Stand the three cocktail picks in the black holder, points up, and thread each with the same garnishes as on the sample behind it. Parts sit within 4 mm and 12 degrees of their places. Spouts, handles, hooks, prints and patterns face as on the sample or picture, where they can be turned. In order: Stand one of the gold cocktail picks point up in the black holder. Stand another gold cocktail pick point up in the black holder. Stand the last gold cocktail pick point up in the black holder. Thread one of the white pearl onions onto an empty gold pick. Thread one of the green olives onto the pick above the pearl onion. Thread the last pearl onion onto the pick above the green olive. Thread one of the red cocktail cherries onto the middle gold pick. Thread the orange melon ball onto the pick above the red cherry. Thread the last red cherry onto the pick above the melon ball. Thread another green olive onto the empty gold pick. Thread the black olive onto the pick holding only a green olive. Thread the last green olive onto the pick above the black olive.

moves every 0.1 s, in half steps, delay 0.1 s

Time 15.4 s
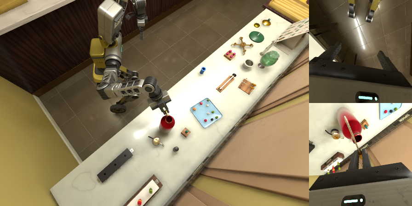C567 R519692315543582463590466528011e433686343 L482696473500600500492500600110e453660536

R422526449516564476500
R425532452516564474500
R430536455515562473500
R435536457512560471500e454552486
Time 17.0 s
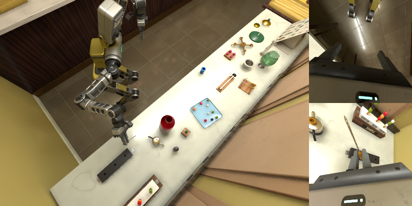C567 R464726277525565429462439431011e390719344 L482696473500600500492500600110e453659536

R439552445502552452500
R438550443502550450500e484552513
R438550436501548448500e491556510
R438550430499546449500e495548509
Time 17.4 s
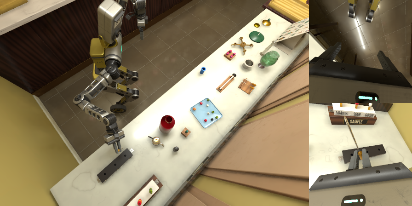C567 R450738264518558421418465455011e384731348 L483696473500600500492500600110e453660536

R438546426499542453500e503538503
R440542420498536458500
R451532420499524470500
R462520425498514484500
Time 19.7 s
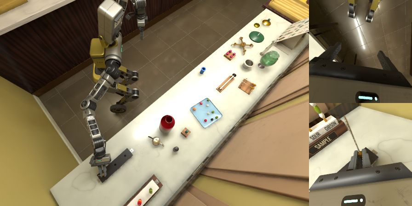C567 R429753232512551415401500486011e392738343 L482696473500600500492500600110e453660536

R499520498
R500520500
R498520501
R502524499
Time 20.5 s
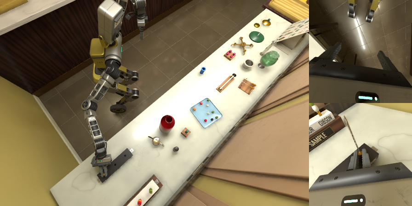C567 R429760232512550414401500486011e393741344 L482696473500600500492500600110e453660536

hold
hold
hold
R503500501
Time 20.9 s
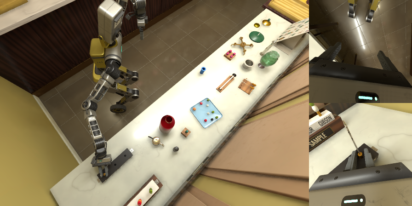C567 R429760232512550414401500486023e393741344 L482696473500600500492500600110e453660536

R501492508
R500476515
R495450521
R496430523
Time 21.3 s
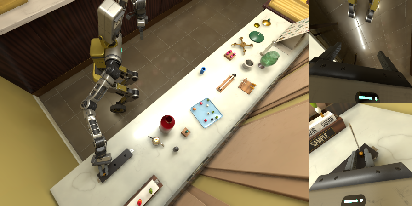C567 R429754235512550414401500486023e390740345 L482696473500600500492500600110e453660536

R495416521
R497408519
R498404516e500468496
R500404515e507466491
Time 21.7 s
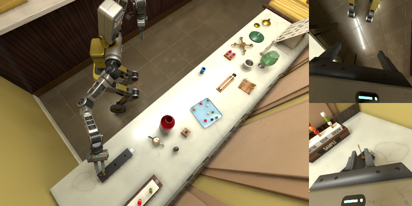C567 R428735239512550414401500486023e388732345 L482696473500600500492500600110e453660536

R499402513e509458490
R497398514e513456489
R498396512
R500398511
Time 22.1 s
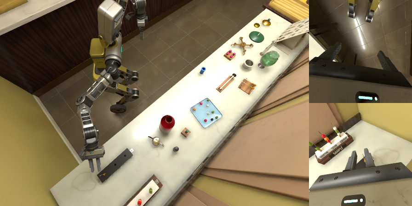C567 R428717242512551415401500486023e390726344 L482696473500600500492500600110e453660536

R499408509500500500500
R498420507
R498436505
R500450504
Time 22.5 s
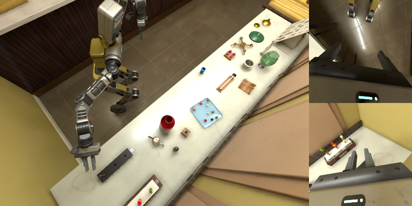C567 R427697244512551415401500486023e395713342 L483696473500600500492500600110e453660536

R499472503
hold
R500500500
R500500500
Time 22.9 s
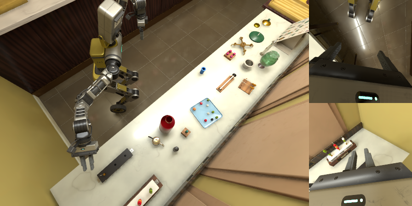C567 R427693244512551415401500486023e396710342 L482696473500600500492500600110e453660536

hold
B502500500
B507500501
B514500503
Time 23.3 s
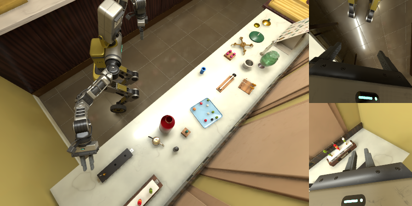C567 R428693244512551415401500486023e397710342 L483696473500600500492500600110e454660536

B522500505
B530500507
B537500508
B544501510
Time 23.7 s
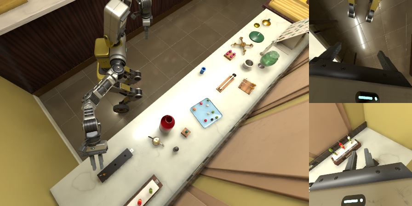C567 R441693245514551415401500484023e407710342 L493696475500600500491500600110e461660537

B550501511
B555501512
B560500513
B564501514
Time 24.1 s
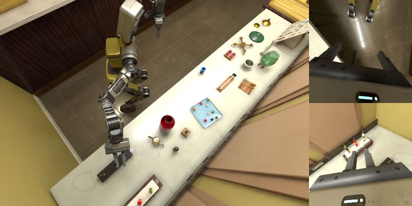C567 R470693248516551415402500481023e431710344 L514696480500600500487500599110e479660541

B568501515
B570501516
B572501516
B573501516
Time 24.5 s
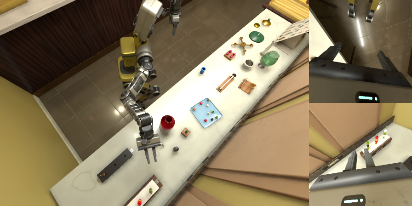C567 R509693254520551416403500477023e464710347 L542696487500600500483500599110e504660546

B573501516
B572501516
B570501516
B567501515
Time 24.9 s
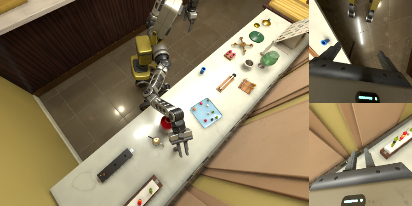C567 R550693262524551417404500472023e501710353 L572696496500600500478500598110e530660553

B564501514
B560501513
B555501512
B549500511
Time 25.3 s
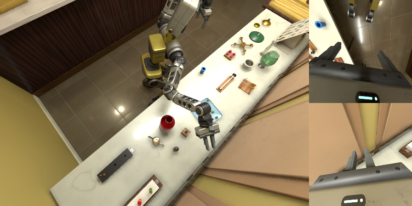C567 R589693271528551418405500468023e539710361 L600696506500600500474500596110e559660563

B543500510
B536500508
B529500506
B521500505
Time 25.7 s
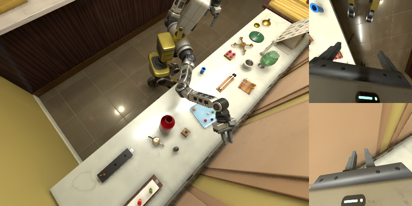C567 R608693276530551419406500466023e555710365 L613696512500600500471500596110e570660567

B514500503
hold
hold
hold
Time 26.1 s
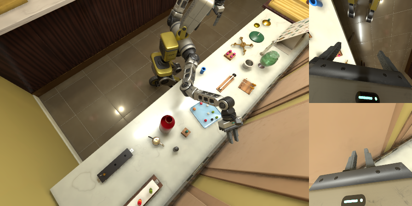C567 R614693278530551419406500465023e562710367 L618696514500600500471500596110e575660569

hold
hold
hold
R507494508
R517488521
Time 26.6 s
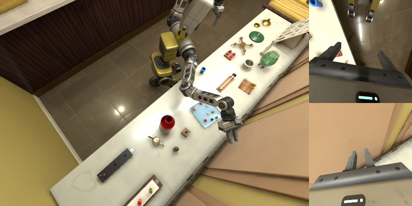C567 R613693278530551419406500465023e562710367 L618696514500600500471500596110e575660569

R534476542
R549470558499498503500
R562472574498492512500
R570480584497484520500
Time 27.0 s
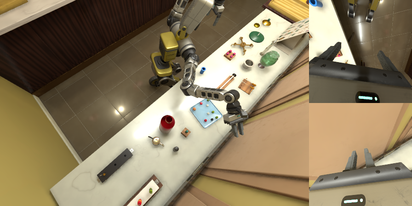C567 R624687290530551420407496463023e563706367 L618696514500600500471500596110e575660569

R573490587495472532500
R573500587492462544500
R571508588489456549500e522480502
R568514585490452551500
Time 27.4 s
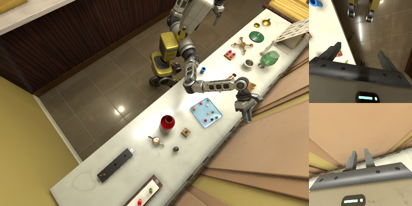C567 R637686307533556424421473445023e566702368 L618696514500600500471500596110e575660569

R566520579488450550500
R563524576487450548500
R562528574487448548500
R559532571486446546500
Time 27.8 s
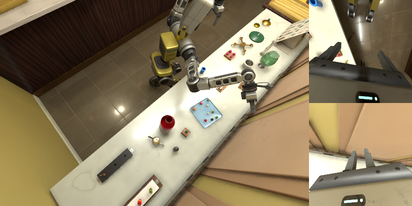C567 R651691324538562432460444427023e571698369 L618696514500600500471500596110e575660569

R556534570485446545500
R555534568485446543500
R555538568485444543500
R555540568484442541500
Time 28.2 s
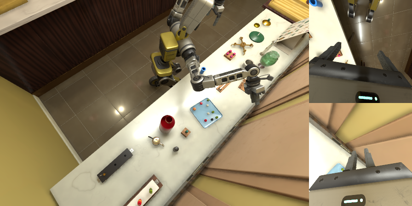C567 R663698339542569440511431429023e576695369 L618696514500600500471500596110e575660569

R554542567482442537500e538506498
R554544567482440537500
R554546565482440535500
R552548565481440533500
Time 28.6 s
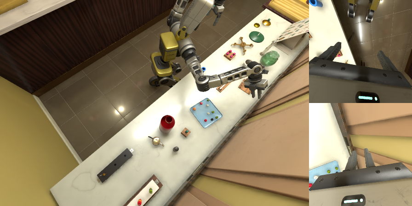C567 R675707353545574450558433453023e584695369 L618696514500600500471500596110e575660569

R553550567482438531500
R554552567481438529500
R555556568481436527500
R556560570480436525500
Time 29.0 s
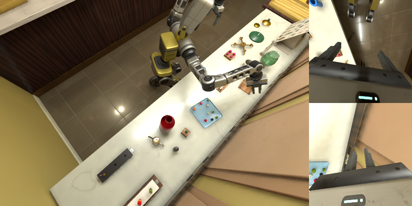C567 R687718367547579460584446495023e593696370 L618696514500600500471500596110e575660569

R556564570479436523500
R557568572478436521500
R557570572480438519500
R556570570481442516500
